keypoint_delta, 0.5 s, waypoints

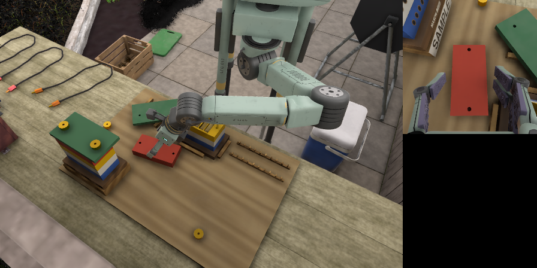R -144 752 536, -47 87 18, 36 0 93, 87. Base. Camera 824, 0 80 61, 100 0 0

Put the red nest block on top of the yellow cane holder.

R500533500501500497499501498 B500500500
